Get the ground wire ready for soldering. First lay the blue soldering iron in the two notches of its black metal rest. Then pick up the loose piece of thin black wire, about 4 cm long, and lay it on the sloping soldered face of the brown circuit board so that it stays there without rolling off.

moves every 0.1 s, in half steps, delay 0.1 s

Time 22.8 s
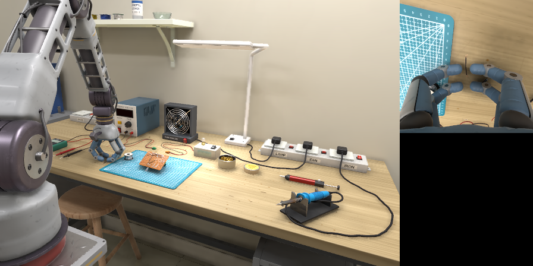C518 R414607499500600500402500520012t519486631i518514631m482514631r482486631e414470439

hold
Rt500502500i500498500m500498500r500502500
Rt500505500i500495500m500495500r500505500
Rt500505500
Rt500504500i500495500m500495500r500505500
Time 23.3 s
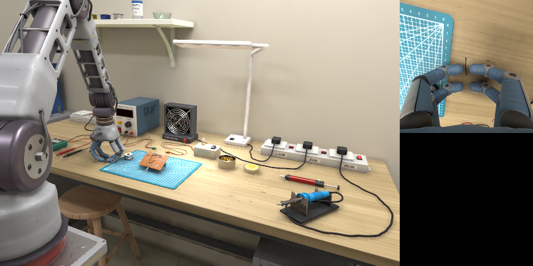C518 R414607499500600500402500520008t519488630i518512630m482512630r482488630e414471439

Rt500503500i500495500m500496500r500505500
Rt500503500i500495500m500496500r500505500
Rt500503500m500497501
Rt500500499i500498499m500499500r500502499
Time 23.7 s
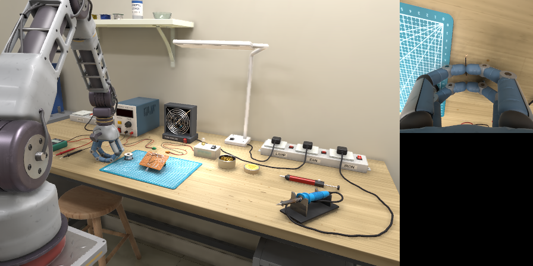C518 R414607499500600501402500520000t519493630i518507630m482507630r482493631e414471439

Rt500503498i500495497m500495498r500506497
Ri500494497m500494497
hold
hold
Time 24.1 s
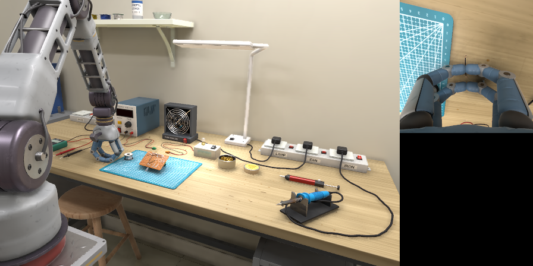C518 R414607499500600501402500520000t519493630i518506630m482506630r482494631e414470439

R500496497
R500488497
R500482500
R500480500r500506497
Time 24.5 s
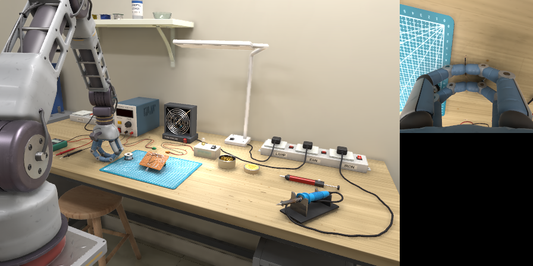C518 R414606499500600500402500520000t519493630i518505631m482506630r482494631e414470439

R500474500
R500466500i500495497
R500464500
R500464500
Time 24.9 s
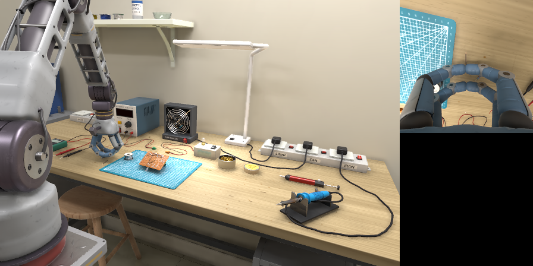C518 R414600499500600500402500520000t519493630i518505630m482506630r482494631e414467436

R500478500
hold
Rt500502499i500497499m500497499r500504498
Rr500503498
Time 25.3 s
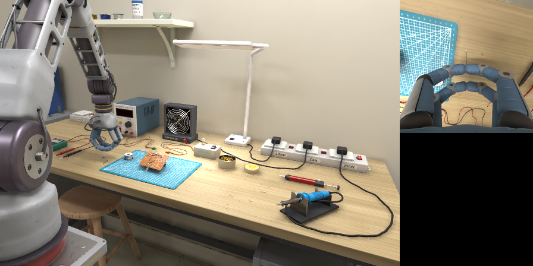C518 R414595499500600500402500520000t519493630i518505631m482506631r482494631e414464433

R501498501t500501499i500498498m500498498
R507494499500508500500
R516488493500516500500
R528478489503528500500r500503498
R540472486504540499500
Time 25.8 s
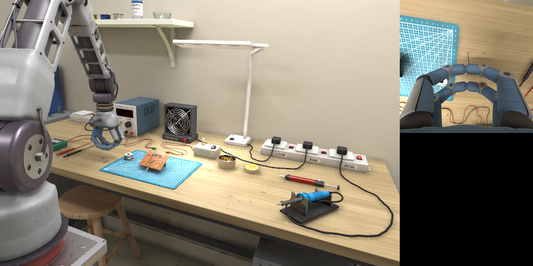C518 R416593498500600500404500528000t519493630i518506630m482507630r482494631e414464432

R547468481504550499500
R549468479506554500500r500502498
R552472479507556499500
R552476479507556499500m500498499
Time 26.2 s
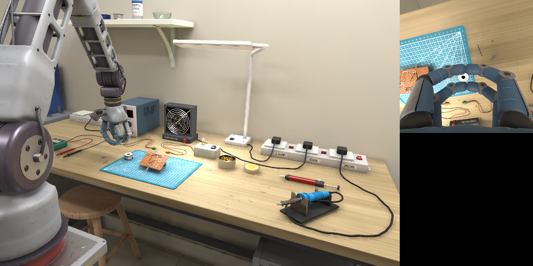C518 R426587494502600504421499562000t519493630i518506630m482507630r482494630e419458425

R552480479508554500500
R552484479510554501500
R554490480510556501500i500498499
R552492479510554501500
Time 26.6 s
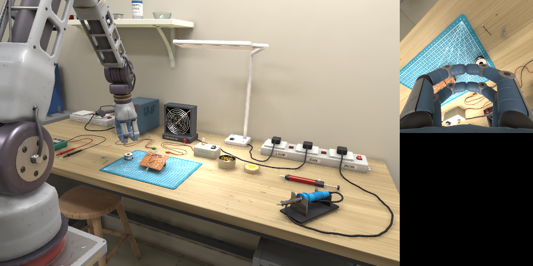C518 R438583489504599510453493588000t519493630i518506630m482507630r482494630e423454418

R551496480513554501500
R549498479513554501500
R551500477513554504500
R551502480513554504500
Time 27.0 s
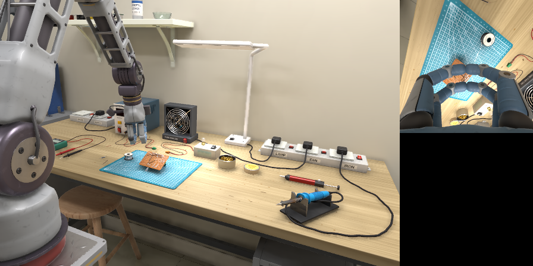C518 R449582485508598516492484598000t519493630i518506630m482507630r482494630e427451413

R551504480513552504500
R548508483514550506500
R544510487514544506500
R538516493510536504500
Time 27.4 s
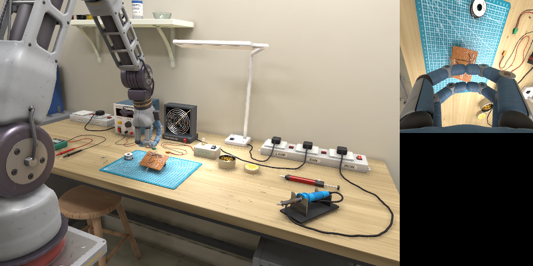C518 R460583481511597523531475592000t519493630i518506630m482507630r482494630e431450409

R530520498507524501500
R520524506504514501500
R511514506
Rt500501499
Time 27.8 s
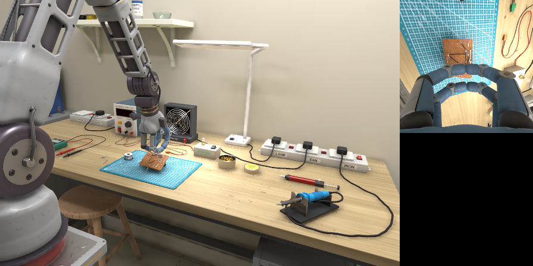C518 R466587481513596525546472584000t519493630i518506630m482507630r482494630e434452411

hold
hold
R490500501500508503500m500499499r500502499
R479498504500516506500t500499499i500501499m500501499r500499499
R462496507499526510500t500495500i500506500m500506500r500494500
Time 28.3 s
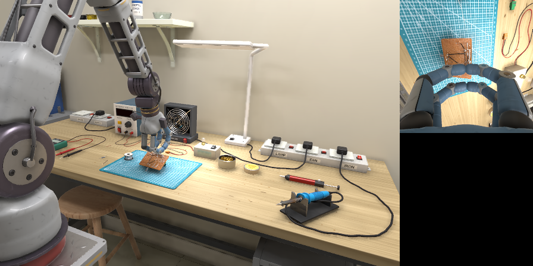C518 R465587481513596525548472583000t519493630i518506630m482507630r482494630e434452412

R449494509496538513500t500493501i500509501m500508501r500491501
R439496510494546514500
R435496512494550517500
R432498514494552517500r500499500
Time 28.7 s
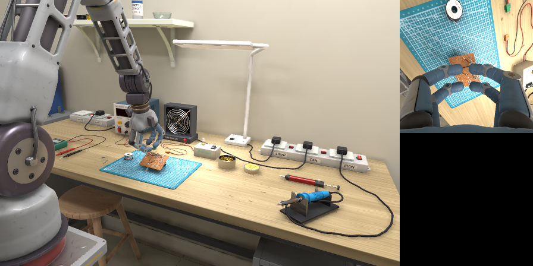C518 R455586483511597520570478568011t519486631i518513631m482514630r482486631e430452413

R431500513493554516500
R431504513493554513500
R431506513494554511500
R431510513494554511500t500501500i500499500m500499500r500501500
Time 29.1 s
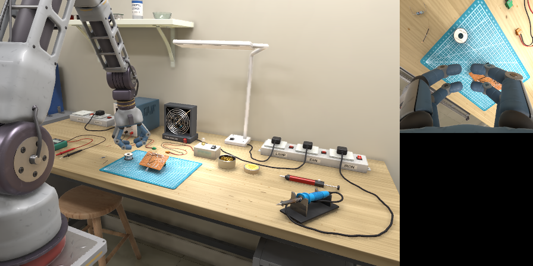C518 R438587486506599511595491531014t519485631i518515631m482515631r482485631e422454418

R432514512493554510500
R432518512493554510500
R431520513494554509500
R435522512494550506500
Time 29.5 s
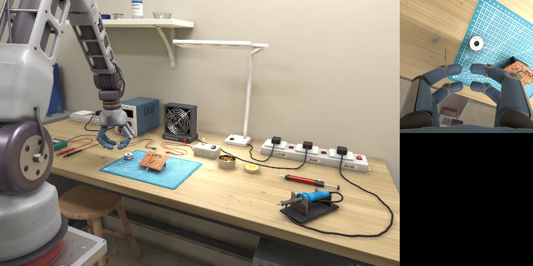C518 R425589488503600505600498496012t519486631i518514631m482514631r482486631e418456422

R443520509496544504500
R459518507497534503500
R472512506499522501500
R486506503499510501500
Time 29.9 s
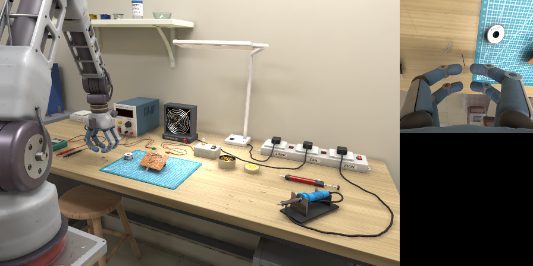C518 R413594490501600501593500465012t519486631i518514631m482514631r482486631e413460427

hold
hold
hold
R501514499
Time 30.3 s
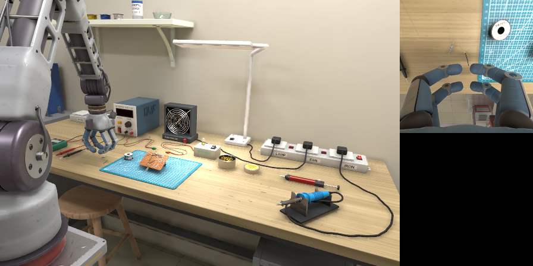C518 R411594491500600500592500460012t519486631i518514631m482514631r482486631e412460428

R501530499500502500500
R501542499
R500546497
R500540500
